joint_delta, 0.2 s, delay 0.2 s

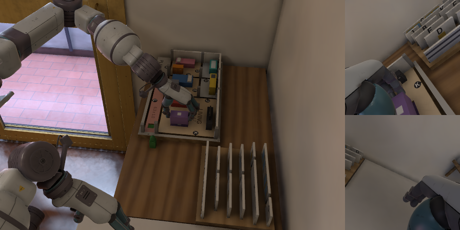R joints 124 43 -76 127 62 -98 81, 651 -74 250, 0 -1 -100, 100 -5 0, 119, tips 21 -14 152, 30 130 154, 6 130 155. L joints 120 90 -99 117 52 -55 50, 643 549 56, 2 9 -100, -98 -20 -4, 67, tips 22 -13 153, 30 -100 155, 6 -100 154. Torso joints 356. Base. Camera 947 -425 1042, -23 68 -70, 95 33 0

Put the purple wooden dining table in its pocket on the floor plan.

L491495496499486503511485t501484499i500510499m500506499 B500500500
